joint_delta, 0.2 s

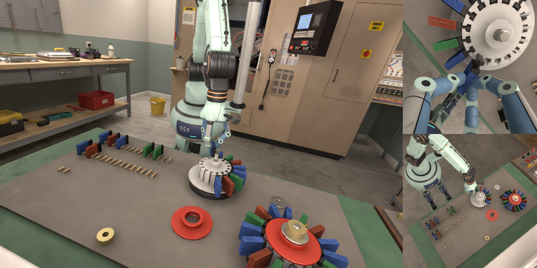R joints -27 21 112 -3 38 92, 384 215 913, 0 5 -100, 45 -89 -4, 5, tips 0 -15 145, 5 7 144, -5 7 143. Torso joints 253. Base. Camera 971 350 1208, -88 -26 -40, -33 94 11

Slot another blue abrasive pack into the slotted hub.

R501515511497467511523t500529481i472479471m528480472 B500500500
